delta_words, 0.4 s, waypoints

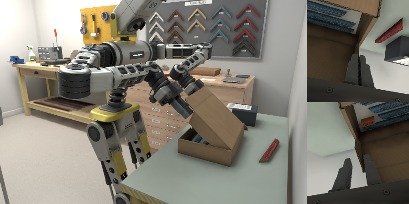R 117 256 712, 65 66 -38, 53 -3 85, 24. L 253 287 930, 68 62 -40, 49 3 87, 2. Base. Camera 417, 0 29 96, 100 1 0

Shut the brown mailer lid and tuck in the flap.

R left 10 up 20 near 30 tipaway 4 tipleft 7 L down 1 near 1 tipaway 0 open 3 B501500500
